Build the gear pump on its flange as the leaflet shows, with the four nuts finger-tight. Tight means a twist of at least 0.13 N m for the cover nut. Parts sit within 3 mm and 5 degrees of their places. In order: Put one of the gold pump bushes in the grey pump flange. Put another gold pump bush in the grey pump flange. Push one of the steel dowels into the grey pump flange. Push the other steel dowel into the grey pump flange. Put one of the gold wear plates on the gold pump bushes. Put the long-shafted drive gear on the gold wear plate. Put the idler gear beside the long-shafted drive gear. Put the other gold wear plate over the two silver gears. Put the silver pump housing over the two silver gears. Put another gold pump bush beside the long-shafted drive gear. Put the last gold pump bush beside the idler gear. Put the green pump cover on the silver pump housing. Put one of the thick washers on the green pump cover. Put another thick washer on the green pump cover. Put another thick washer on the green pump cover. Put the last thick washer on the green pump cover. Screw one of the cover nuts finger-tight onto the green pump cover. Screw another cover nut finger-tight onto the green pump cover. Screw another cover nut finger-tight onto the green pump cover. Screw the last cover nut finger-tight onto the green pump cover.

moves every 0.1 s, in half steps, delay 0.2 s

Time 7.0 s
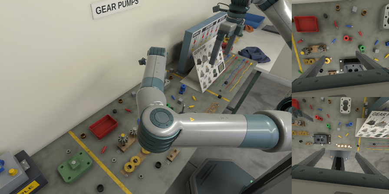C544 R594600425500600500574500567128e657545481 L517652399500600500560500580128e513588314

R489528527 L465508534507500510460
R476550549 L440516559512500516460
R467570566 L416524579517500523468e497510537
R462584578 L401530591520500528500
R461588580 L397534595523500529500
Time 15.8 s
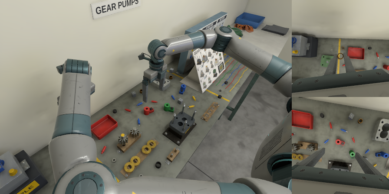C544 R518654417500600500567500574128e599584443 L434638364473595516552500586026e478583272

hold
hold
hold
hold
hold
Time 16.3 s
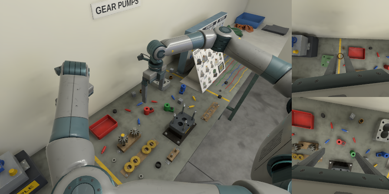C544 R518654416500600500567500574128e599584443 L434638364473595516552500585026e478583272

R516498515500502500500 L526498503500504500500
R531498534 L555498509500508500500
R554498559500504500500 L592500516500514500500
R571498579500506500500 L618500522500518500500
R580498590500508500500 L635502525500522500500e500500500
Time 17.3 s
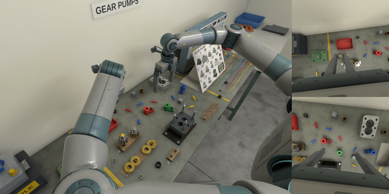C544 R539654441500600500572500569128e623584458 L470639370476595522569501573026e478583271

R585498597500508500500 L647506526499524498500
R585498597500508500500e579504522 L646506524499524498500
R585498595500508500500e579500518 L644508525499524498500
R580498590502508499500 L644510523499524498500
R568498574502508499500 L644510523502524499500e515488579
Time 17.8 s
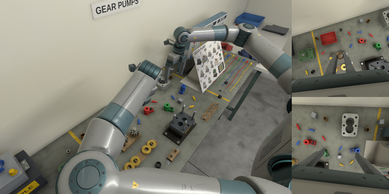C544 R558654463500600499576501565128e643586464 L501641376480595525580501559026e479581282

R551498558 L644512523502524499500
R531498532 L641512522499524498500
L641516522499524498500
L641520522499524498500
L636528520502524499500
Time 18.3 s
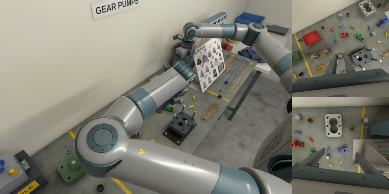C544 R568654475500600500578500562128e653586465 L532644382485595528590501544026e483579302

L611548516501520497500
L582570510501516497500
L546592505
L520602500e505574524
L505596496e501566511
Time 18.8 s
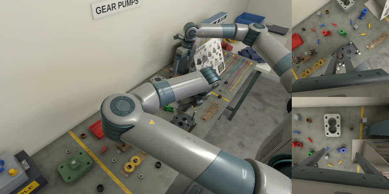C544 R568654475500600500579500562128e653586465 L554656386490595530595500531026e490586320

L501578497e501554506
L501548497e498538505
hold
hold
hold
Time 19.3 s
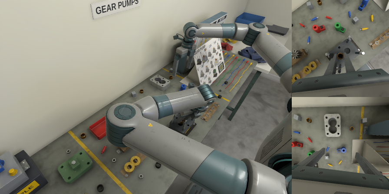C544 R568654475500600500579500562128e653585465 L555672386490595530595500531026e490596322

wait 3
R498496496 L496498495
hold
hold
R498498496 L500498496
hold
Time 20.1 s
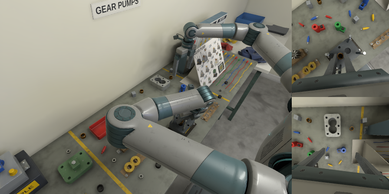C544 R568654475500600500579500562128e653585465 L554672385490595530595500531026e489597321

hold
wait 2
L502502495
L504504494
L504508494
L503508496
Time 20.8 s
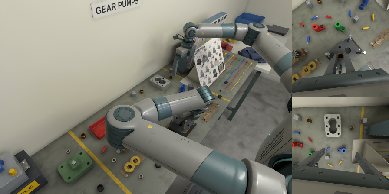C544 R567654475500600500579500562128e652585465 L555672385490595530595500531026e489597321

L501508497
L501508497
L501508497
L500510496
hold
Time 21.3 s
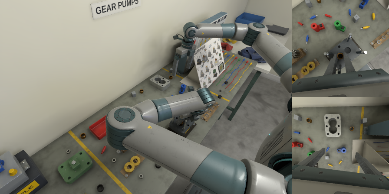C544 R567654475500600500579500562128e652585465 L555674385490595530595500531026e490598321

hold
hold
L500498496498500501510
L500498496498500501508
hold
hold
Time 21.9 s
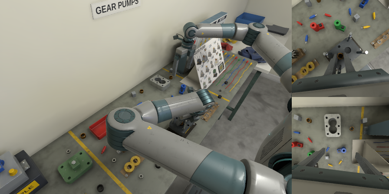C544 R567654475500600500579500562128e652585465 L555675385490595530595500531036e490599322

hold
hold
R481500493501500502460 L501476497
R460504490504500503460 L501452497
R428510488506500504460 L501424497
R405516485507500506460 L500408496
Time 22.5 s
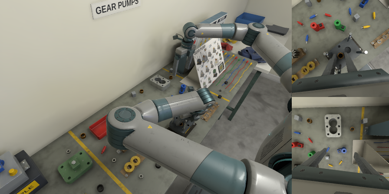C544 R563655474499600501579500562088e650586465 L555670385490595529595500531034e490597322

R388520482510500506464 L499400494
R381524481510502506500 L494400487500498500500e500422480
R379526482511502508500 L470420459495490498500
R381530481511500508500 L443446425489482496500
R381534481 L423474397486476493500
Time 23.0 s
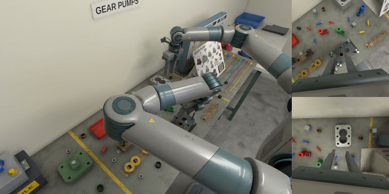C544 R541660471496600506579500561043e630588461 L553652383490595529594500533034e489582318

R382538478 L413490386486474493500
R384544479 L411500383486474493500
R389550481 L411504383486474493500
R401562482 L414508383485474492500
R416570486 L415510385485474492500e484514353
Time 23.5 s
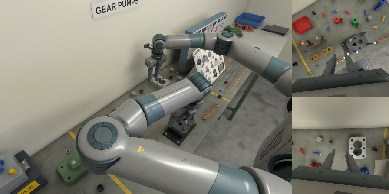C544 R516669468494599509579500562043e605595449 L535649360490598517587500550034e480581290

R445570491 L417512384485474492500
R471560496 L418510386487474491500
R493536499 L419512388487474491500
L423512393487474491500
R503502501 L435512409489478492500
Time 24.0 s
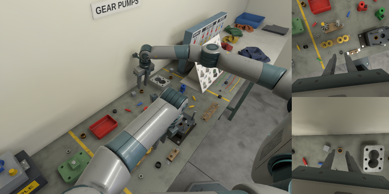C544 R504682466493599509579499562043e590604437 L516652335496600506575499566034e478585257

L450508431490482494500
L470504459
hold
hold
hold
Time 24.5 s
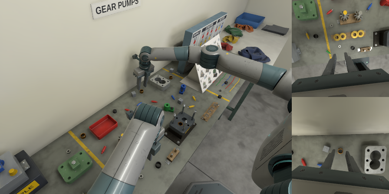C544 R503683466493599510579500562043e590605437 L505654321500600500567500574034e482589240

hold
hold
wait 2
R506498499 L506498504
R509498500
hold
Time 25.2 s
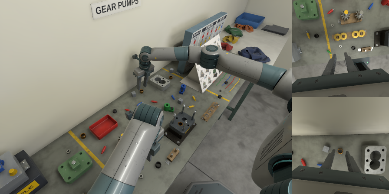C544 R503683466493599510579500562043e590604437 L505654321500600500567500574034e481589240

hold
hold
R502506499
R502516499
R500530500
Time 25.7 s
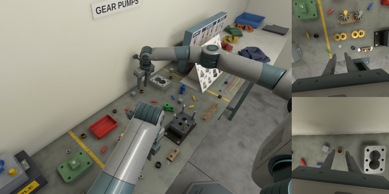C544 R504683466493599510579500562043e591605438 L506654322500600500567500574034e481589241

R500536500
R502536499
R502528499
R504516500
L504498500
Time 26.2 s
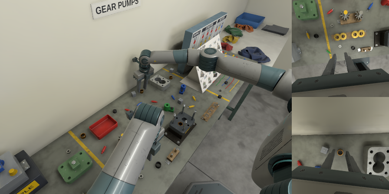C544 R503690466493599509579500562043e589609435 L505654322500600500567500574034e481589241

hold
R504498498
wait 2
R504498498500500500460
R504498498500500500460
R504498498500500500461
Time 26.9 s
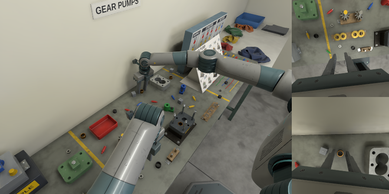C544 R503691466493599510579500562043e589610435 L506654322500600500567500574034e481589241

hold
hold
hold
R504474500
R504450500
R506420499
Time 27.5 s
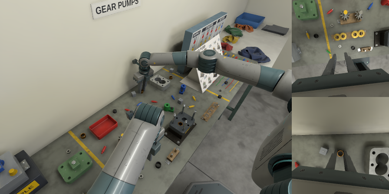C544 R503691466493599510579499562025e589609435 L506654322500600500567500574034e481589241

R510404493
R524390476
R539390455498498501500
R559400432
R571414416497496499500e570438549
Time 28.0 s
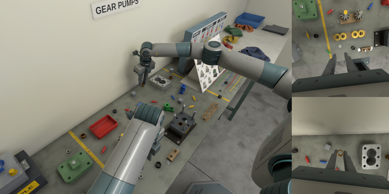C544 R506671463493599510579500562025e595597442 L506654322500600500567500574034e481589241

R581428404e569442543
R585440398497496499500
R587450395
R587456393497496499500
R588464392
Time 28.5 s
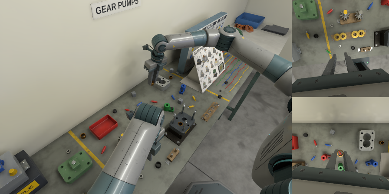C544 R522656443492599510577500564025e611584452 L506654322500600500567500574034e481589240

R589468389499496498500
R591474389
R591476389496496497500e522472505
R591482389496496497500
R591486389
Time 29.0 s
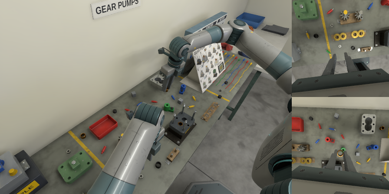C544 R540649420491599510575500566025e620578455 L506654322500600500567500574034e481589241

R590494387
R588506392499496498500
R573534410e479510492
R553564435e476530496
R531590463e475554499
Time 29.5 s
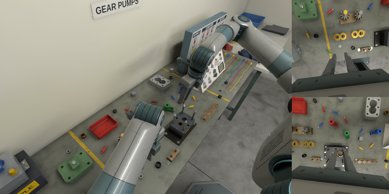C544 R559650396491599510574500568025e620574454 L506654321500600500567500574034e481589241

R515602484e482566504
R506594495
R504578498
R504548498
hold
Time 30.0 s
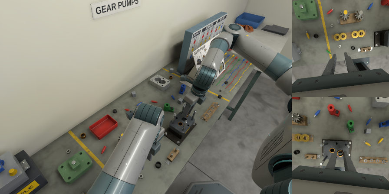C544 R562669392492599509573500568025e615586454 L506654322500600500567500574034e481589241

hold
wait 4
R501498502
hold
hold
hold
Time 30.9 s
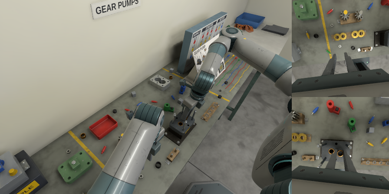C544 R561672392492599509573500568025e615589454 L506654322500600500567500574034e481589241

hold
R504502498
R504504498
R504508498
R503508501
R503510501
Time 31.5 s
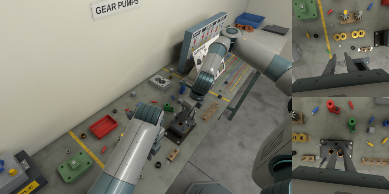C544 R561672392492599509573500568025e615589454 L506654322500600500567500574034e481589241

R503510501
R504510498
R504508498
hold
hold
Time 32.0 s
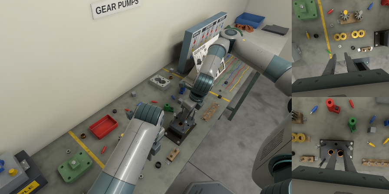C544 R561675393492599509574500568025e615591454 L506654322500600500567500574034e481589241

hold
R504500498500500500510
R504500498498500501508
hold
hold
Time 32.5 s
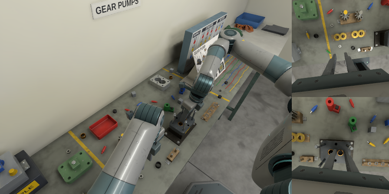C544 R561675392492599509573500568033e615591454 L506654322500600500567500574034e481589241

R503498501500500500500
hold
hold
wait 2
R503478501 L503498501500500500493
R503454501 L505498502
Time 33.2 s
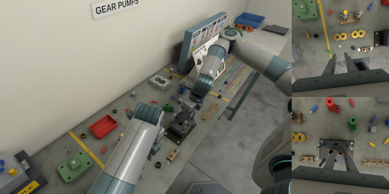C544 R561675392492599509574500568033e615591454 L506654322500600500567500574034e481589241

R503428501 L519504511
R504412498 L536510525
R503404501e511432495 L562522546e483496577
R503404505500506500500 L583530563
R506422531499534498500 L597536574
